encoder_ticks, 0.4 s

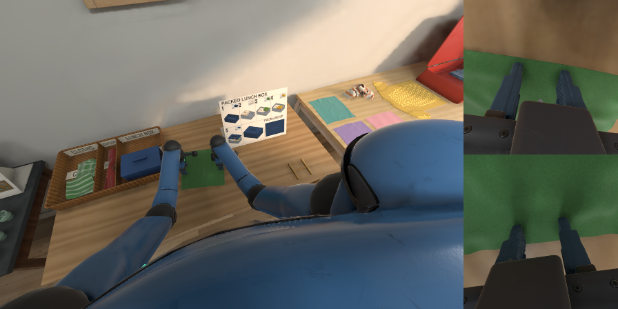R joints -13 16 78 0 -94 -63, 522 -112 773, 0 0 -100, 97 -24 0, 42. L joints -14 25 65 0 -89 90, 569 95 773, 0 0 -100, 97 -24 0, 43. Torso joints 686. Base. Camera 94 -24 1597, 49 -18 -85, -35 -94 0
1898,2229,2936,2049,978,1332,42,1890,2330,2784,2047,1031,3074,43,686,0,0,2048

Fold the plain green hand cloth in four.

1899,2232,2925,2049,985,1332,42,1890,2334,2769,2046,1042,3074,41,686,0,0,2048
